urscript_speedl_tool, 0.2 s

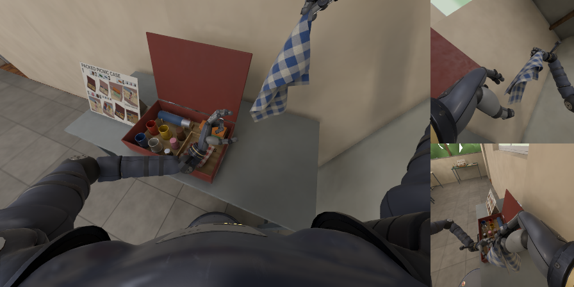R 174 96 352, -56 75 -36, -54 0 84, 0, tips 16 42 122, 24 46 124, 5 38 120, -10 43 56, -22 42 51. L 57 389 310, 97 -22 9, 21 61 -76, 75, tips 15 -2 125, 23 -92 126, 7 -92 125, -10 -40 66, -21 -39 59. Base. Head -3 58. Camera 727, 0 85 53, 100 0 0

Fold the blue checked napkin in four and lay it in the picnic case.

speedl(in_tool([0.052, -0.001, -0.034, -0.11, 0.04, 0.10]), a=5) # right
rq_move(255) # right
set_thumb([0.000, 0.000, 0.000]) # right
set_index([0.000, 0.000, 0.000]) # right
set_middle([0.000, 0.000, 0.000]) # right
set_ring([0.000, 0.000, 0.000]) # right
set_little([0.000, 0.000, 0.000]) # right
speedl(in_tool([-0.008, -0.021, 0.023, 0.27, 0.28, -0.57]), a=5) # left
rq_move(56) # left
set_thumb([0.000, 0.000, 0.000]) # left
set_index([0.000, 0.000, 0.000]) # left
set_middle([0.000, 0.000, 0.000]) # left
set_ring([0.000, 0.000, 0.000]) # left
set_little([0.000, 0.000, 0.000]) # left
set_base([0.000, 0.000, 0.00])
set_head([0.00, 0.00])
